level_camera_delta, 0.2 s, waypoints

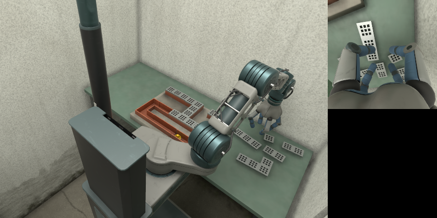R 534 767 774, -1 100 0, 98 1 -21, 57, tips 0 -38 157, 38 0 157, 0 38 157, -38 0 157. Base. Camera 857, 4 66 75, 100 -6 0

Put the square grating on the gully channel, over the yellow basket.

R549528496500507499501t500500500i501500500m500501500r499500500 B500500500
